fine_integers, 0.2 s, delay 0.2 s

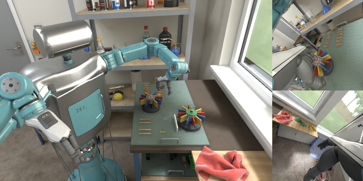R 390 -266 1139, 0 0 -100, 100 0 0, 96, tips 15 -12 123, 21 106 124, 4 106 125. L 347 414 964, 0 0 -100, 98 -18 0, 42, tips 15 -7 119, 15 -86 119, 7 -43 74. Base. Camera 770 -412 1541, -52 68 -52, 81 58 -6
39006,-26649,113898,-22210,-22214,-1,9600,1501,-1200,12308,2122,10562,12426,404,10632,12533,34736,41421,96402,24117,20115,-86,4209,1500,-748,11861,1546,-8571,11920,664,-4341,7404,0,0,0

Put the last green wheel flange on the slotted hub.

39038,-26641,113846,-22208,-22212,6,9600,1500,-1198,12309,2123,10561,12426,403,10630,12534,38825,43786,92276,23277,21091,-115,4223,1479,-740,11860,1541,-8576,11915,662,-4339,7412,10,12,1
